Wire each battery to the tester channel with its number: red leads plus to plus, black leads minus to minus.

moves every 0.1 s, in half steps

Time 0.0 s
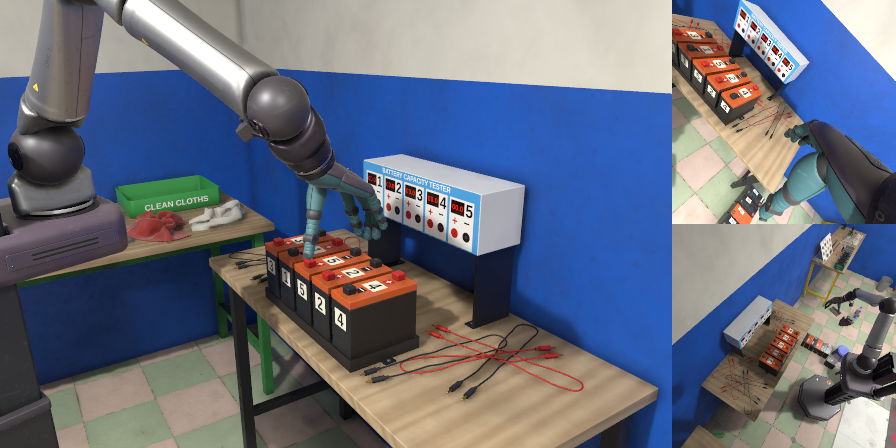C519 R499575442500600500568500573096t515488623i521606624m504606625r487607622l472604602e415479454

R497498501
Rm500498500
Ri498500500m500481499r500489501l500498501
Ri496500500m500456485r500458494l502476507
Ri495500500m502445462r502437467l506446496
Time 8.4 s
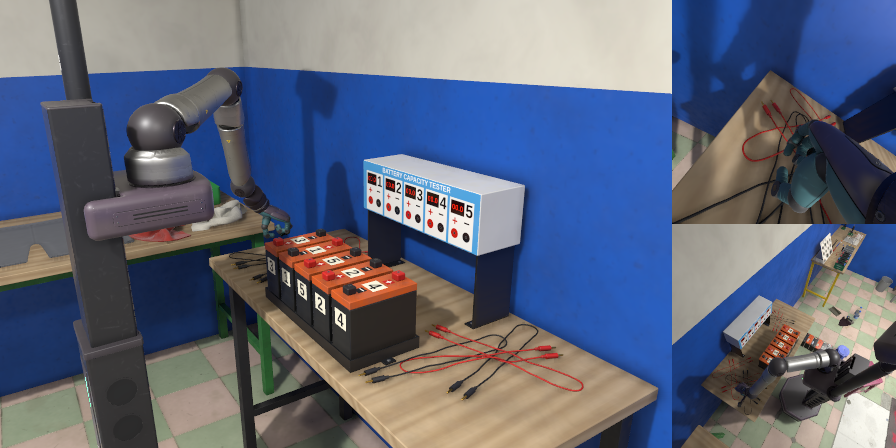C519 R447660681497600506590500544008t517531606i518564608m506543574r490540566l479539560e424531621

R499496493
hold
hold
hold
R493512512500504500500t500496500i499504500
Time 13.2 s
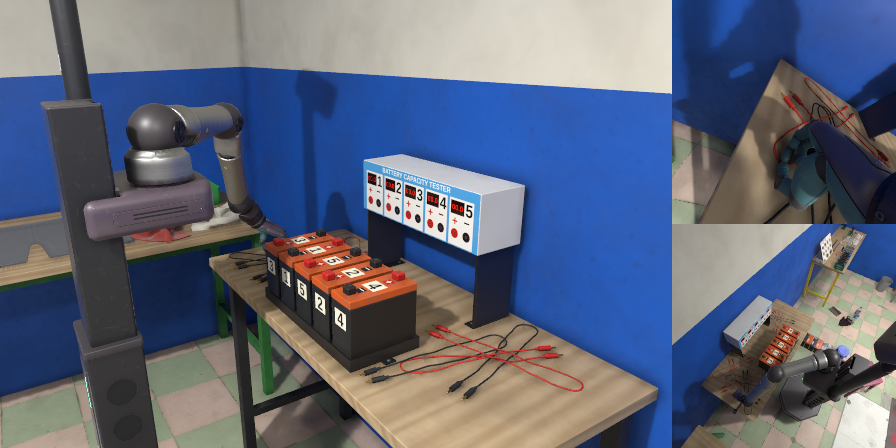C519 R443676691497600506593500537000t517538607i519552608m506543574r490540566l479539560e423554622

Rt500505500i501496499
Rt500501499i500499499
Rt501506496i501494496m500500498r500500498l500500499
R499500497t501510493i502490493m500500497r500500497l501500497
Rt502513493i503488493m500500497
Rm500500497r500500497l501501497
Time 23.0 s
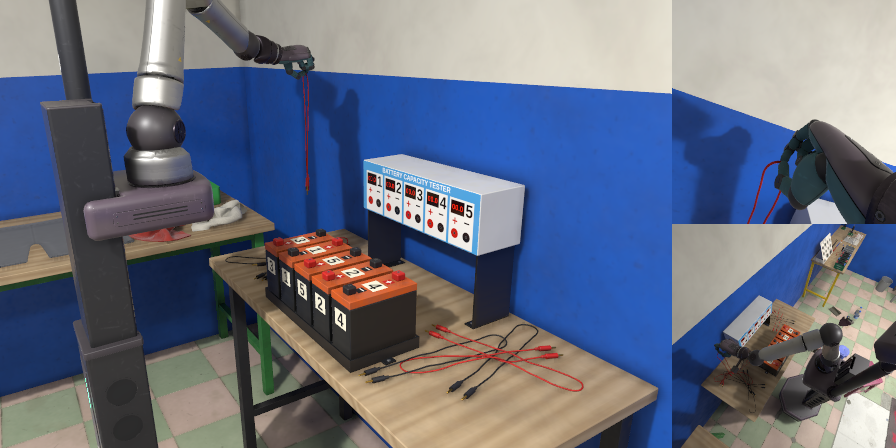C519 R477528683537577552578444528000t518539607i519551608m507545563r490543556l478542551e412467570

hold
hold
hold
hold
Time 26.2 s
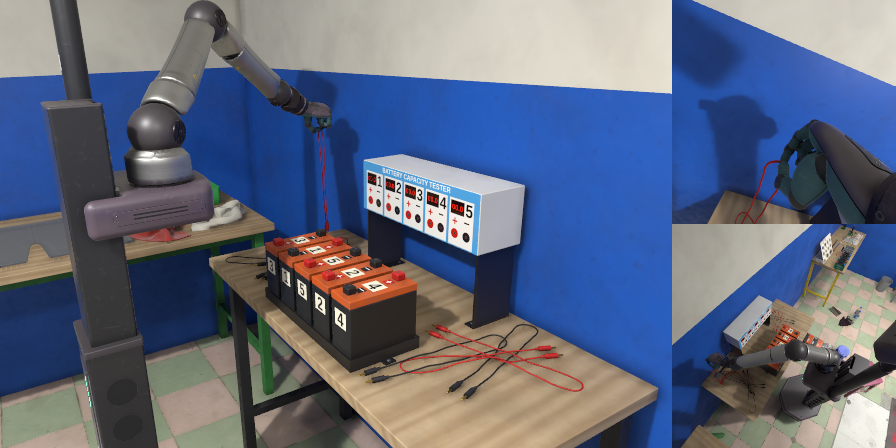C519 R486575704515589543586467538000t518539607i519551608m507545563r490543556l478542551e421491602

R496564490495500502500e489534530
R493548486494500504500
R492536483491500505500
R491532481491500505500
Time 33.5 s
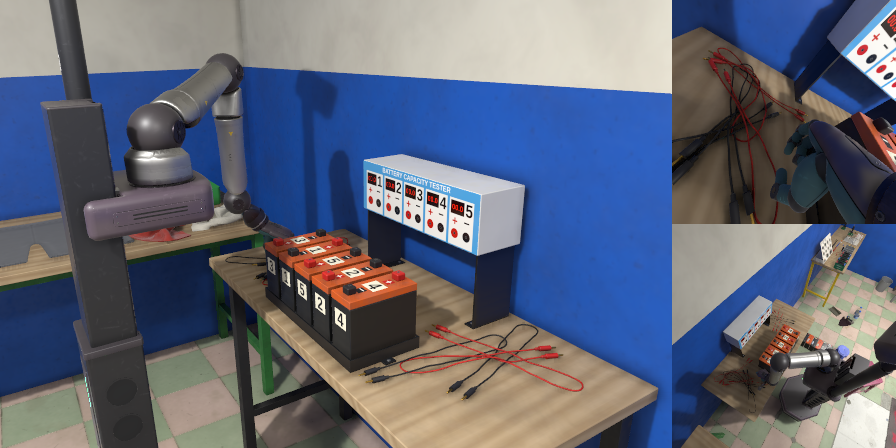C519 R456660635503600506597496523011t517528606i518566608m506544574r490540566l478540559e426522618

B509512500
B519525500
B528536500
B533543500
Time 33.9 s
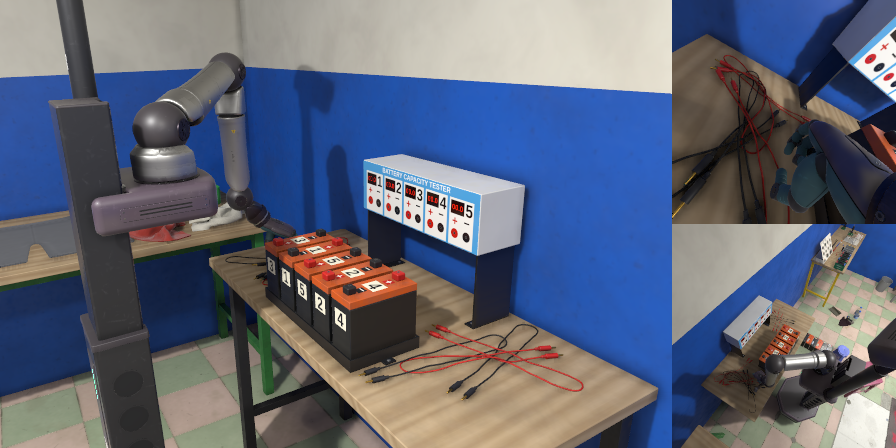C519 R457660645503600506597496523011t517528606i518566608m506544574r490540566l478540559e427522629

B534545500
B531543500
B525535500
B517523500
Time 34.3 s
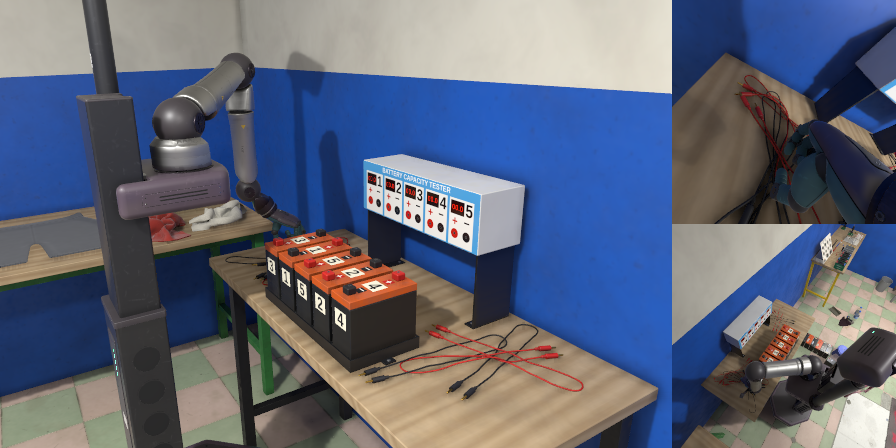C519 R459660667503600505597496523011t517528606i518566608m506544574r490540566l478540559e429522651

B508510500
hold
hold
hold
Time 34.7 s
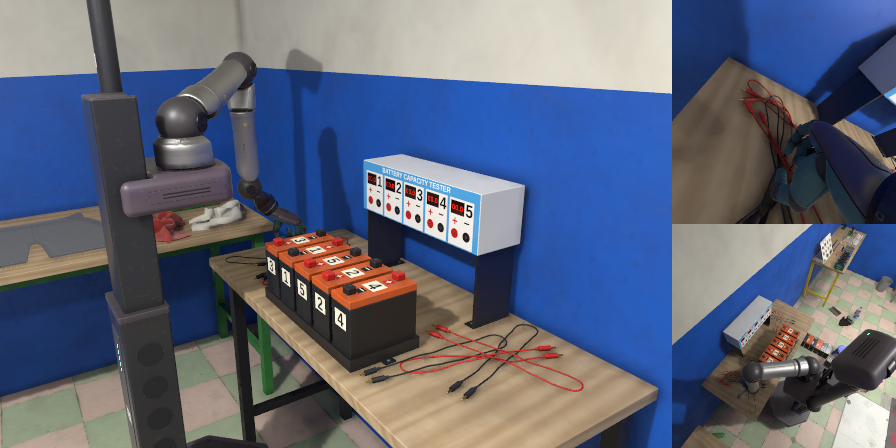C519 R459660671503600506597496523011t517528606i518566608m506544574r490540566l478540559e430522654

hold
hold
hold
hold
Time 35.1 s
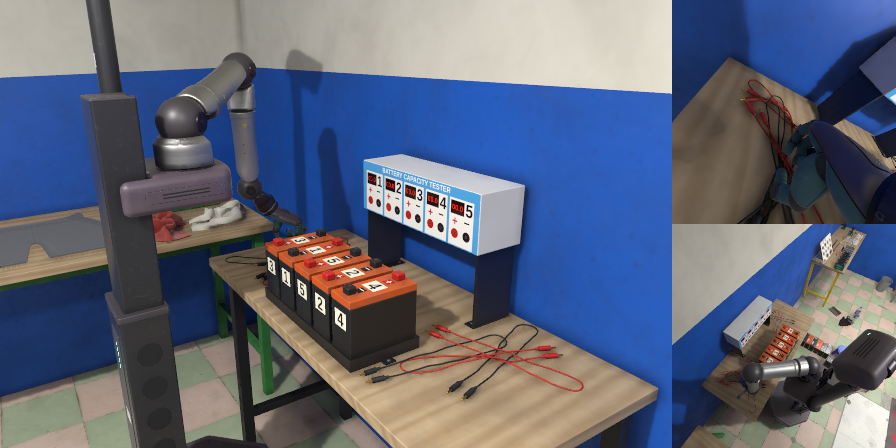C519 R459660671503600506597496523011t517528606i518566608m506544574r490540566l478540559e429522654

R508494508
R516492520501502498500
R530488537499506497500
R542484550499512497500
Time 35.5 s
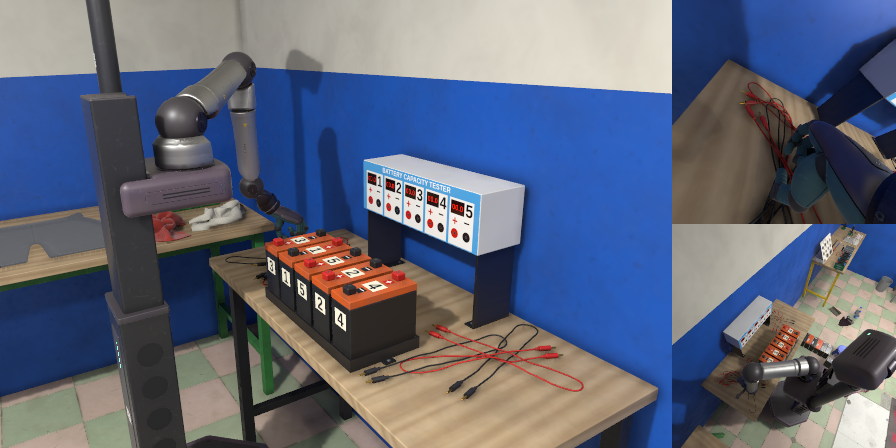C519 R460659673503600506597496523011t517528606i518566608m506544574r490540566l478540559e429522654

R555484565500518500500
R565488571502522505500
R571496573503524508500
R566506569505524509500
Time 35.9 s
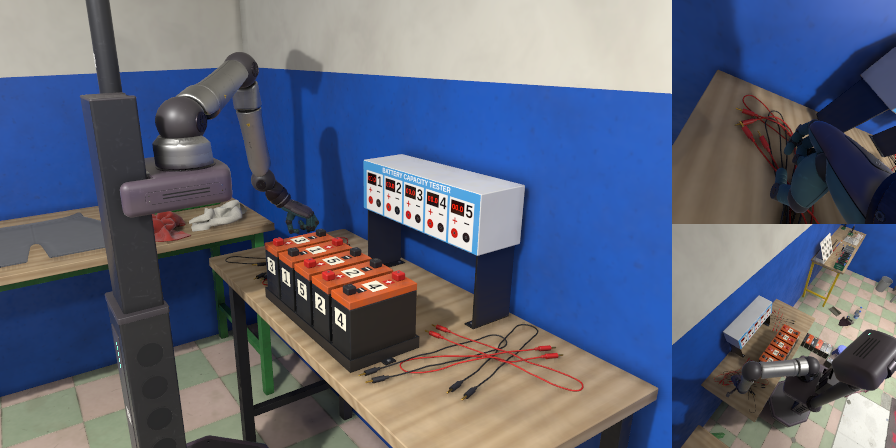C519 R470658685503600505599497512012t517528606i518566608m506544574r490540566l478540559e432522654

R556514558503518508500
R540518545504512506500
R525516528
R512512514
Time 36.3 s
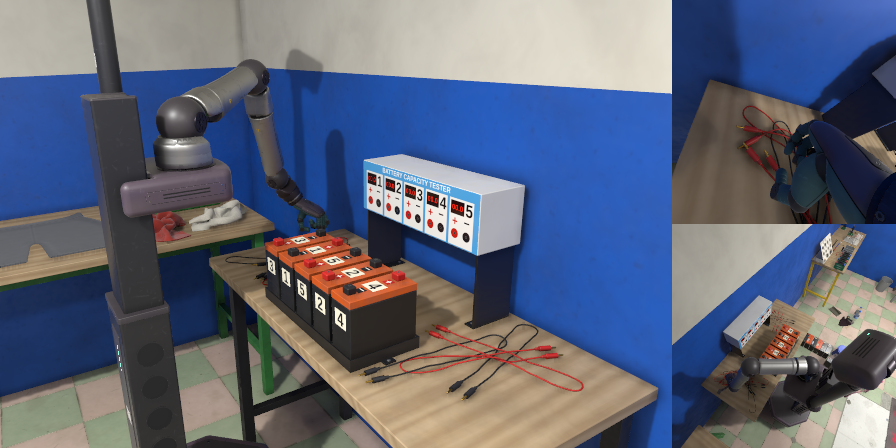C519 R477660693500600507600500504012t517528606i518566608m506544574r490540566l478540559e439528653

hold
hold
hold
hold
R506506522500502500500
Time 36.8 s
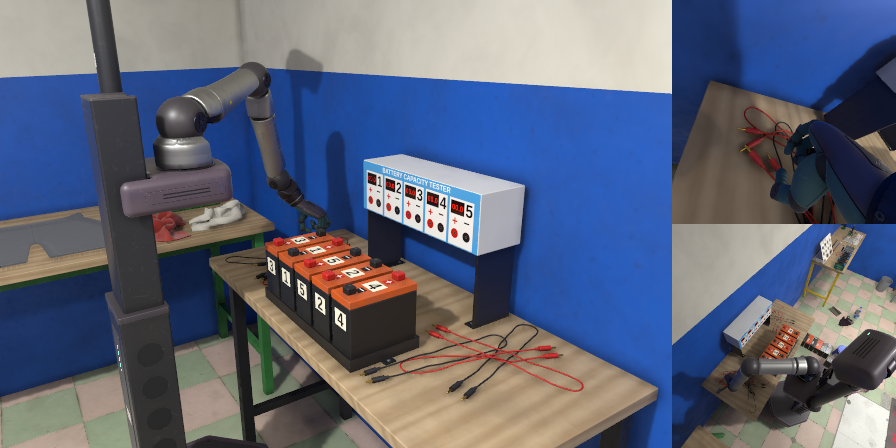C519 R478661694499600507600500504012t517528606i518566608m506544574r490540566l478540559e440529653

R514516549
R523526579500506500500
R529534597500506500500
R530542604500508500500
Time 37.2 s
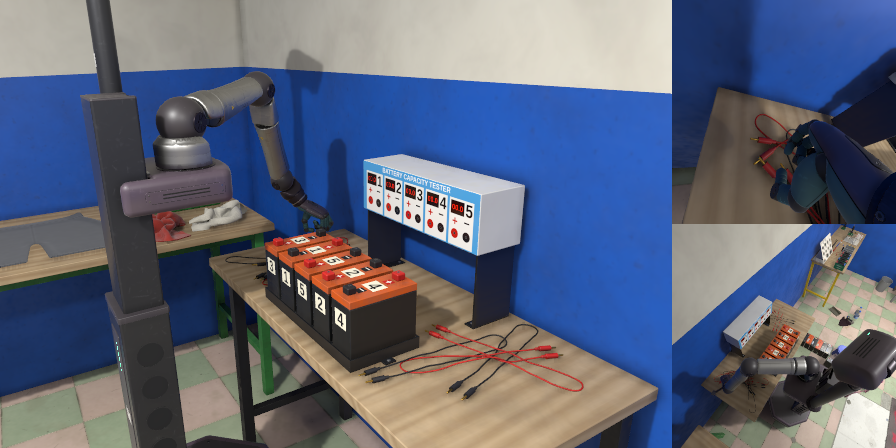C519 R481665704500600507600500501012t517528606i518566608m506544574r490540566l478540559e443537653

R530548599
R521550578
R515546552503504499500
R508532527503502499500
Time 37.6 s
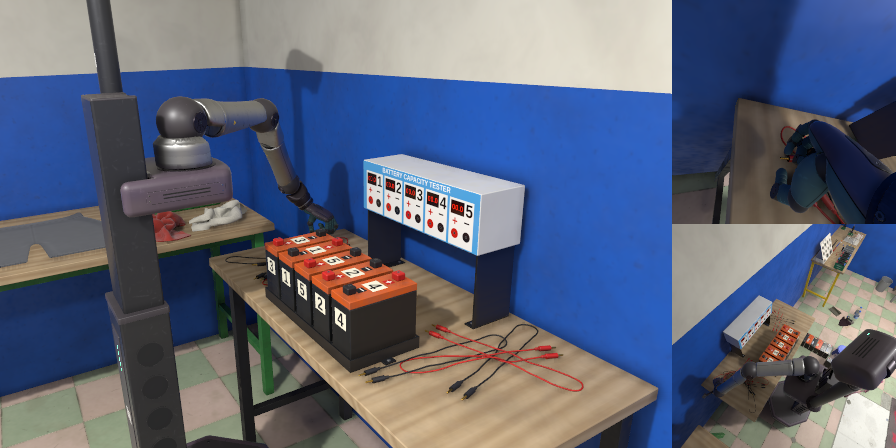C519 R485672718500600506600500499012t517528606i518566608m506544574r490540566l478540559e444556653

hold
hold
hold
hold
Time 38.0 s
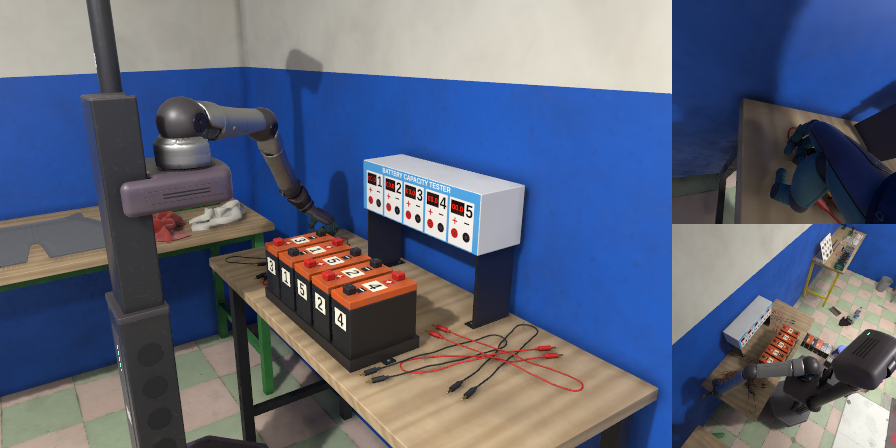C519 R485675720500600507600500498012t517528606i518566608m506544574r490540566l478540559e443561652

hold
R501500498
R499504497
R499506497
R499508497
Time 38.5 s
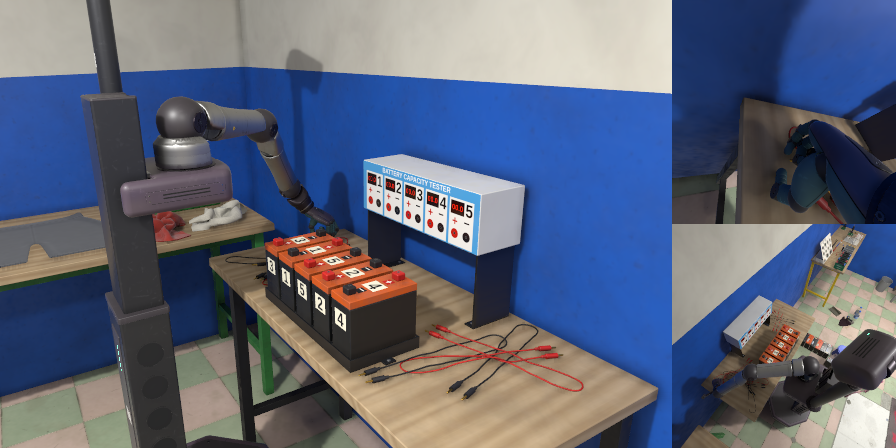C519 R485676720500600507600500498012t517528606i518566608m506544574r490540566l478540559e443562652

R499510497
R499512497
R500512496
R499498497
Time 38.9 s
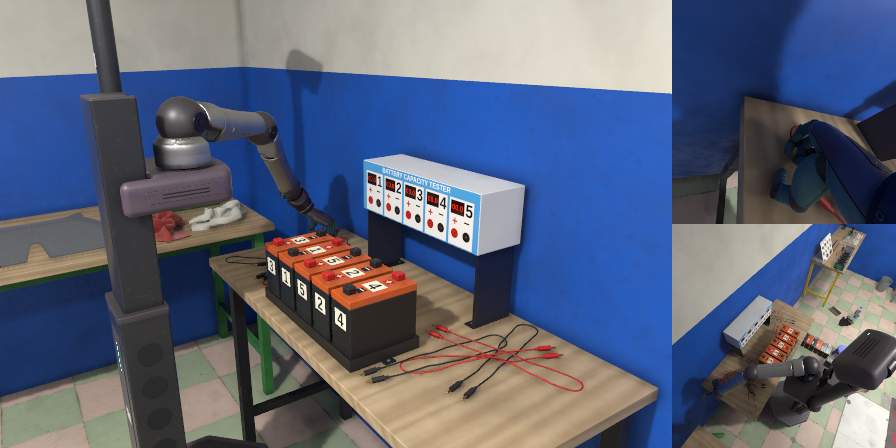C519 R485677720500600507600500498011t517528606i518566607m506544574r490540566l478540559e443564652

hold
Ri499500501
hold
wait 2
R494496482
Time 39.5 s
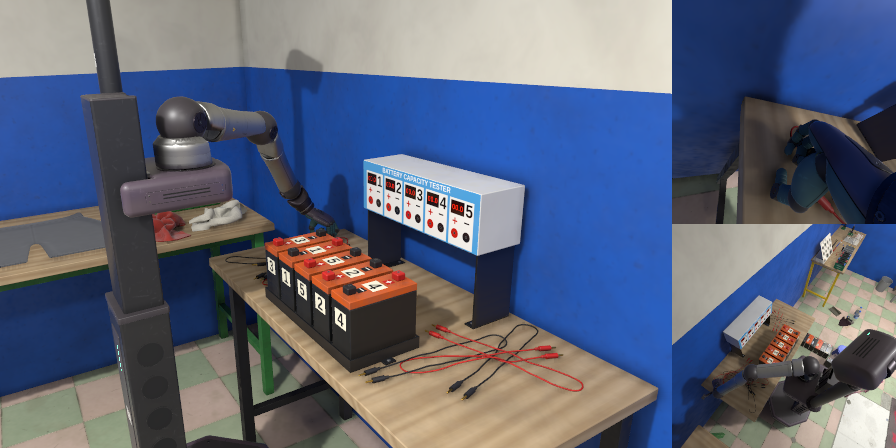C519 R485677720500600507600500498011t517528606i517565608m506544574r490540566l478540559e443563652

R491496470
R487496458
R484496450
R483496443
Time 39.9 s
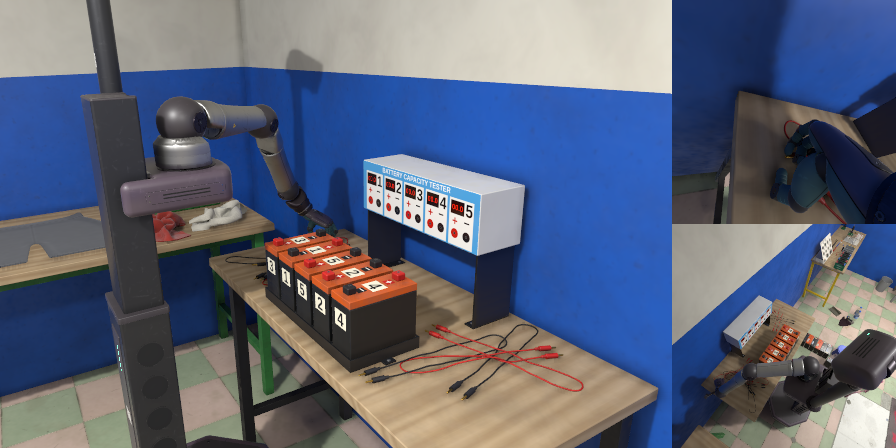C519 R484676715500600507600500498012t517528606i517566608m506544574r490540566l478540559e444558653

R481496438
R482496436
R481498438i500500499
R485498444
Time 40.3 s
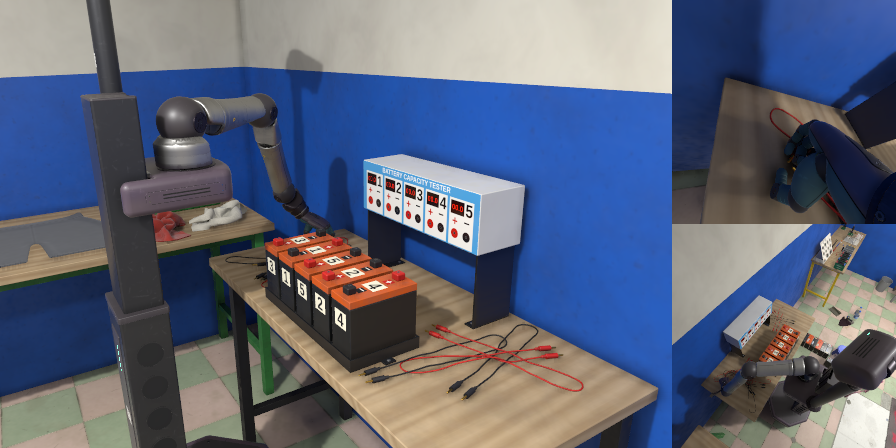C519 R481676706500600508600500498012t517528606i517566608m506544574r490540566l478540559e443550653

R487500453
R492500468
R495500481
hold
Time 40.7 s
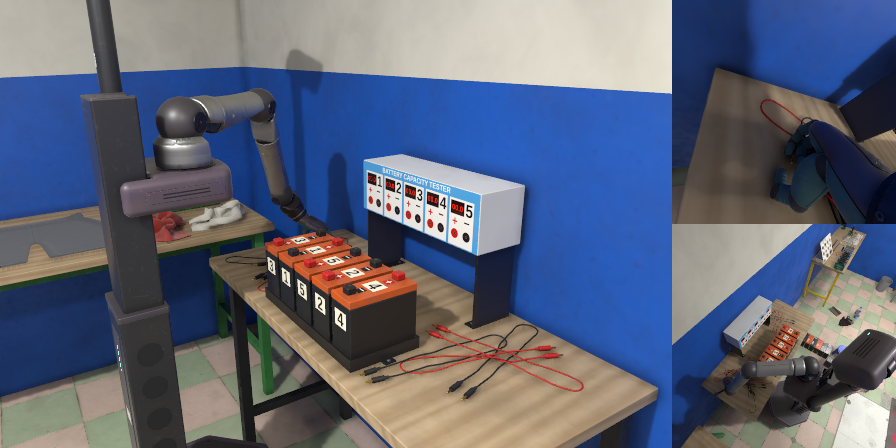C519 R480676701500600507600500499012t517528606i517566607m506544574r490540566l478540559e442547654

hold
hold
Rt500502500i500498500
Rt500505500i500496500
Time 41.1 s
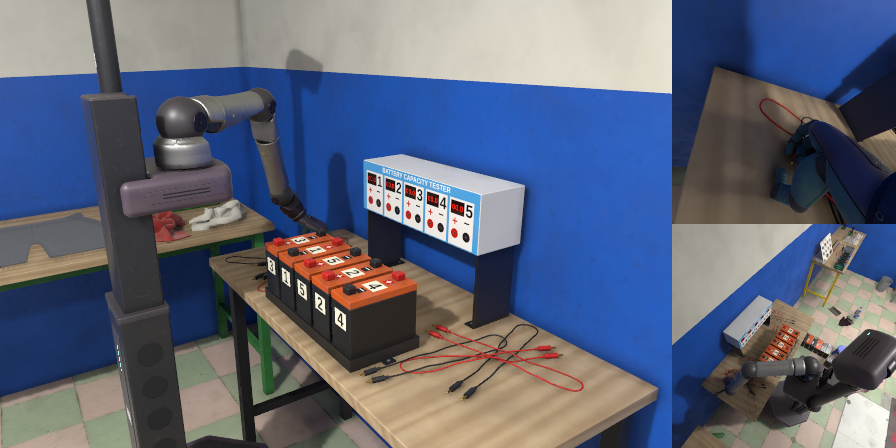C519 R480676700500600507600500498011t517528606i517566607m506544574r490540566l478540559e442547654

Ri500496500
Ri500495500
Ri500495500
Rt500501500i500495500
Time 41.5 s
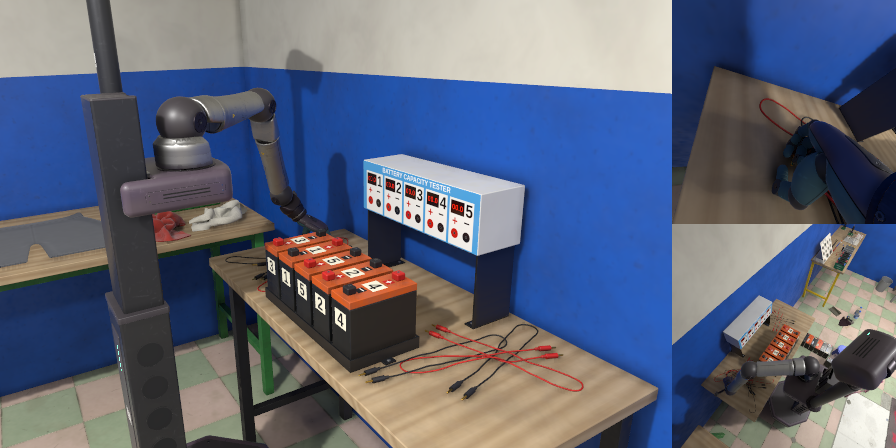C519 R480676700500600507600500498004t517533606i518560608m506544574r490540566l478540559e442547654

Rt500497500i501495500
Ri501495500
Ri501495500
Ri500495500
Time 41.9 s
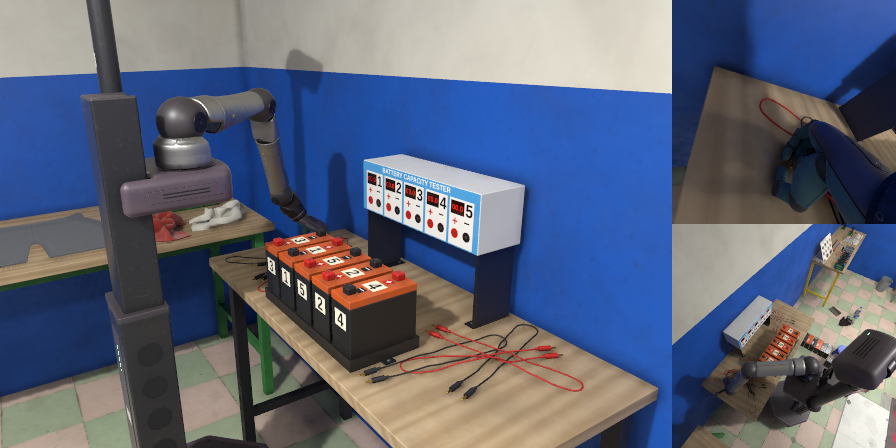C519 R480677700500600507600500498004t517531606i519555608m506544574r490540566l478540559e442547654

Rt500505499i500497498
Rt500501500i500499500
Rt500505500i500498500
Rt500504501
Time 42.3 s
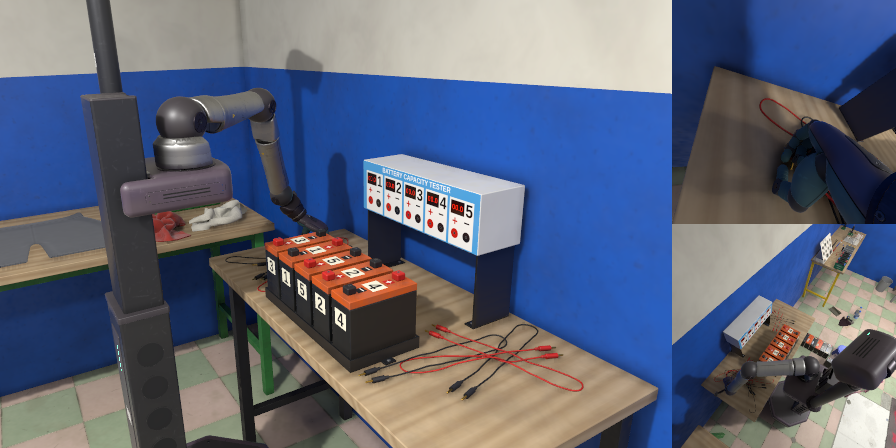C519 R480677700500600507600500498000t517533606i519552608m506544574r490540566l478540559e442547654

Rt500504500
R499500497t500504500
Rt500505500
R499502497
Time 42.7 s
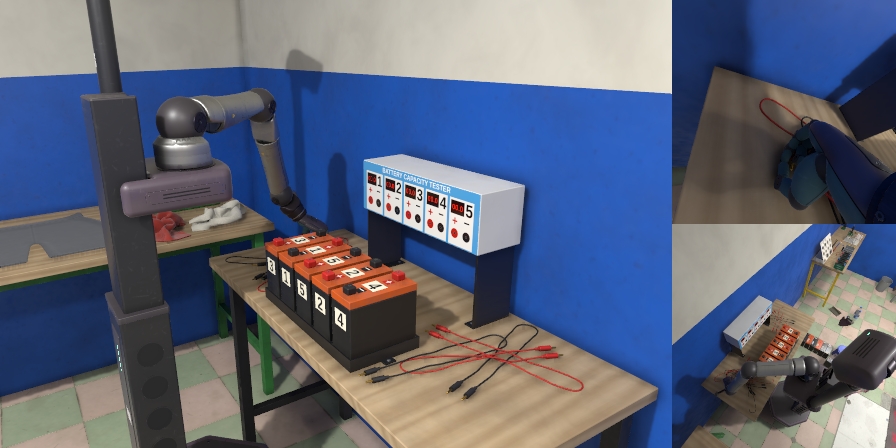C519 R480677700500600507600500498000t517538607i519551608m506543574r490540566l478540559e442547654

Rt500505500
Rt502508495i502491495m500500499r500500499l501500499
Rt503517488i504483488m500500497r500500497l501500498
Rt505523481i506478481l501500497
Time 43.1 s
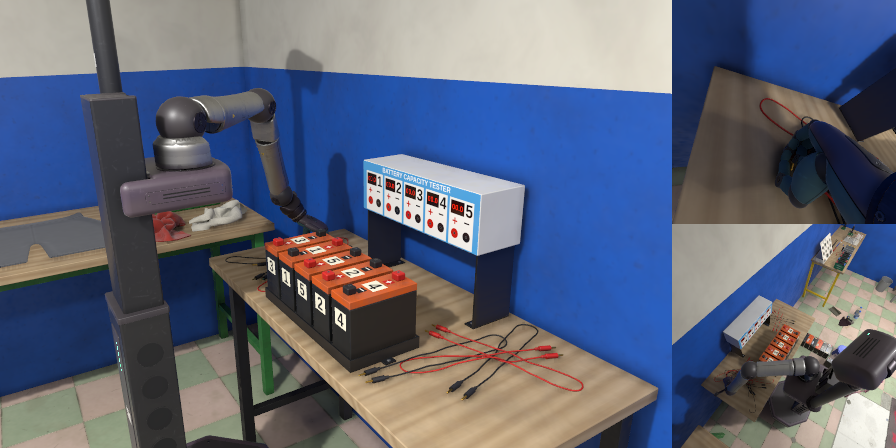C519 R480677700500600507600500498000t517541606i519550608m506543573r490540565l479540558e442547654

R499500497t504524481m500500497r500500497
Rm500500497r500500497l500500498
Rt504523482m500500497r500500497l500500498
Rt504521484i505481484
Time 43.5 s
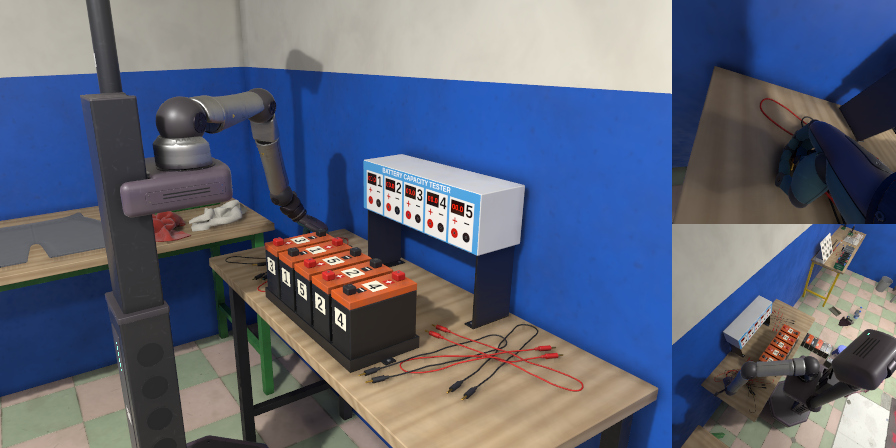C519 R480677700500600507600500498000t517541606i519550607m506544569r490540561l479540555e442547654

Rt502511493i502491492m500500501r500500501l501500501
R499498497t500496498i499507498m500499503r500500502l500500502
R499496497t500488500i498515500m500499504
R499486497t500487501m500499503r500500502l500500502
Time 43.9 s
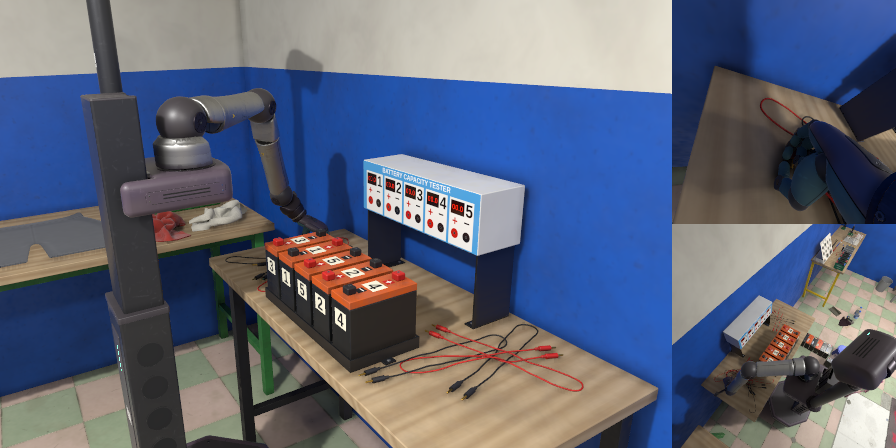C519 R479677700500600507600500498002t517534605i518560606m506543572r490540563l479540557e442547654

R499470497m500500502r500500502
R499450491m500501502r500500502l500500502
R499432478r500500502l500500502
R499424467
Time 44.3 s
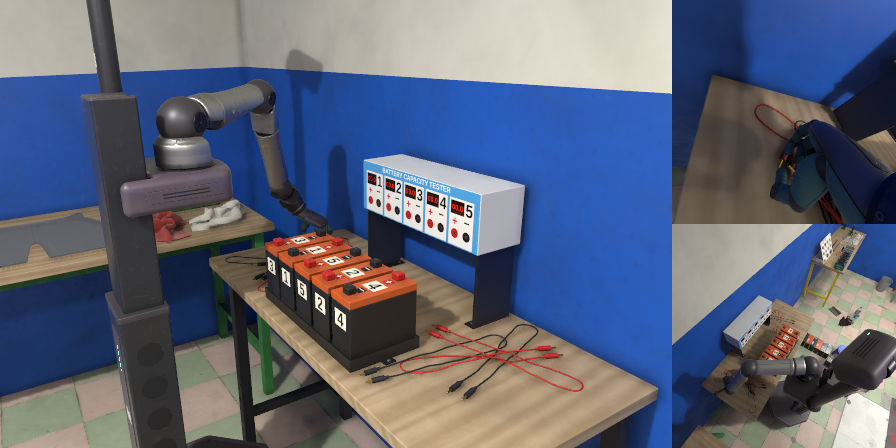C519 R479669699500600507600500498011t518528606i517565608m506543574r490540565l479540559e443541654

R499432471r500501501
R500448480
R499470491
hold
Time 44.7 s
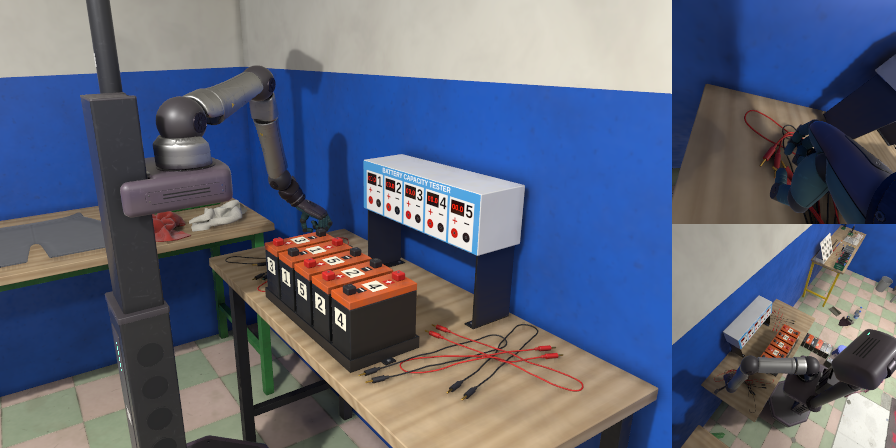C519 R479662696500600507600500498011t518528606i517565608m506543574r490540566l479540559e443531652

R499494497
hold
hold
hold
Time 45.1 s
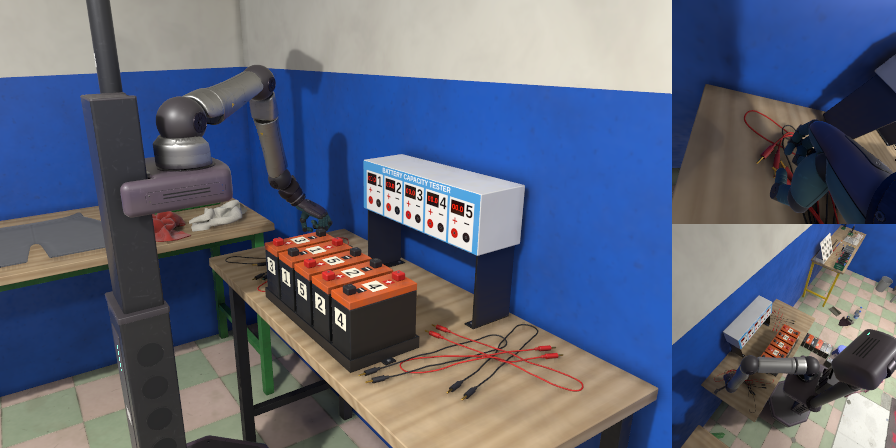C519 R479661696500600507600500498011t518528606i517565608m506543574r490540566l479540559e443531652

hold
hold
hold
hold
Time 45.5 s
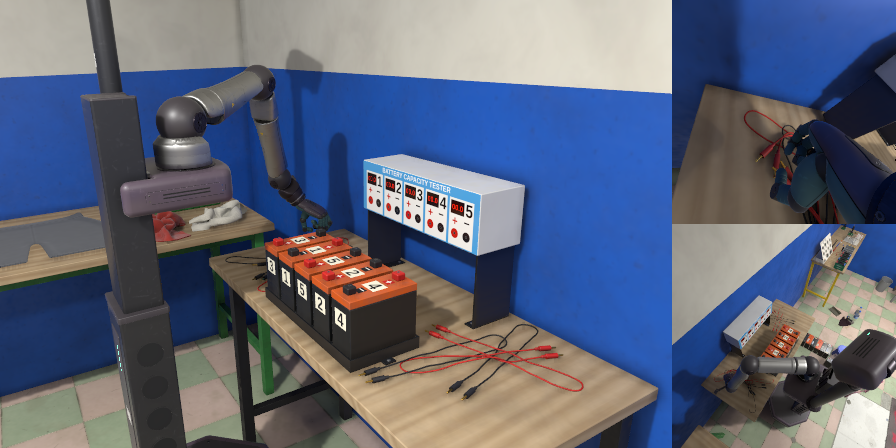C519 R479661696500600507600500498011t518528606i517565608m506543574r490540566l479540559e443531652

hold
hold
R495492491498504499500
R492488488498508499500t500505498i501496498m500500499r500500499l500500499
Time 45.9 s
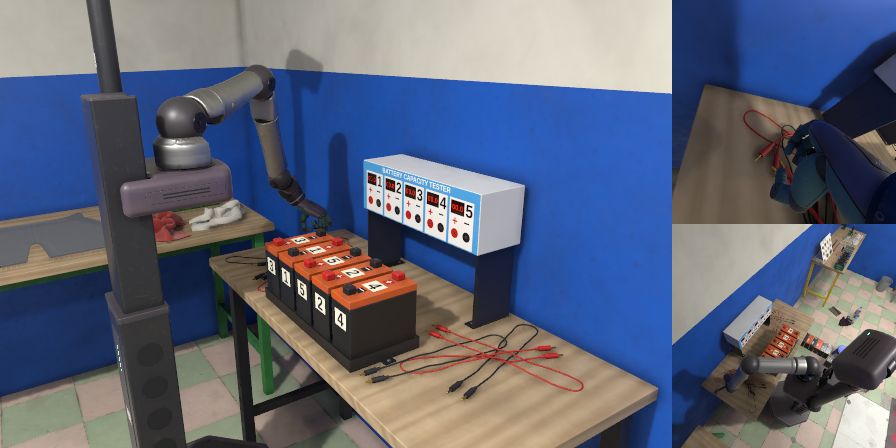C519 R479661696500600507600500497011t518528606i517565607m506543574r490540566l479540559e443531652

R491488490t500501500i500499500m500500501r499500500l500499500
R494492493t500507498i501494498m500500499r500500499l500500499
Rt500499501i500501501m500500501r500500501l500500501
Rt501504499i501495499m500500499r500500499l501500499
Rt500497501i499502501m500500501r500500501l501500501
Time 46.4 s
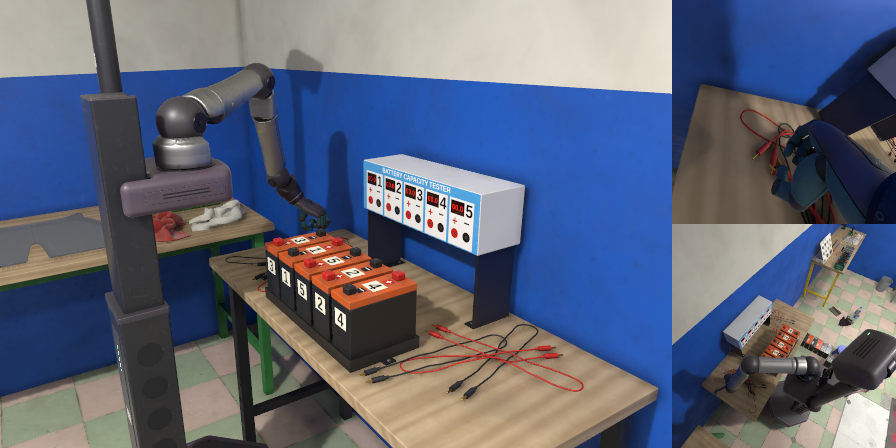C519 R478660695501600506600500495004t518533605i518561607m506543574r490540565l479539559e443530652

hold
Ri499503501l500500501 B500499500
B500490500
B500475500
